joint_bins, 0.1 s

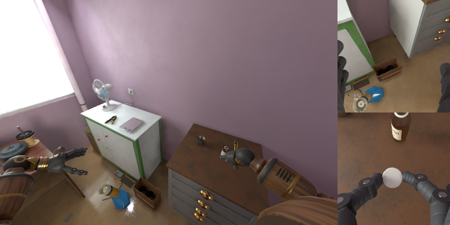R joints -15 59 115 28 -67 145, 500 -508 140, 51 -27 -82, -46 -89 0, 22, tips 0 -23 145, 23 83 143, 0 17 147, -23 83 142. L joints 33 31 63 80 -90 6, 661 337 196, 29 -76 -57, -95 -30 -8, 126, tips 0 76 145, 23 -74 147, 0 -74 147, -23 -74 147. Torso joints 922. Head -15 32. Camera 138 -23 777, 82 -22 -52, -26 -97 0

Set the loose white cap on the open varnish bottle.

135 129 119 137 132 114 15 128 128 128 128 129 128 128 128 128 128 128 128 128 128 128 128 128 128 255 128 128 128 128 128 128 128 128 128 128 128 128 128 128 128
